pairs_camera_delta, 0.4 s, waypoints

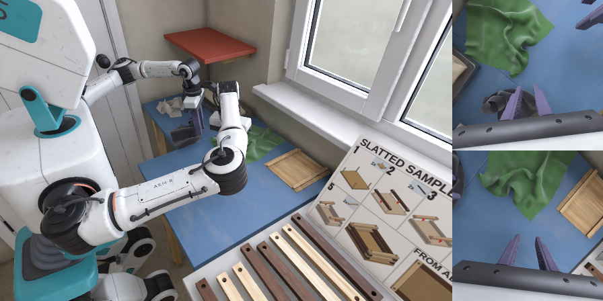R 23 20 921, 7 74 67, 90 24 -36, 40. L -107 -89 1056, 8 75 66, -16 66 -73, 29. Base. Camera 1452, -1 -77 -63

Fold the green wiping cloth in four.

R: position x=+15 y=-10 z=+22 rotation rx=-2.5 ry=-16.9 rz=-13.0 grip=+8 | L: position x=+5 y=-8 z=+21 rotation rx=+0.5 ry=+17.1 rz=+17.6 grip=+6 | base forward=+0 left=+0 turn_left=+0.0
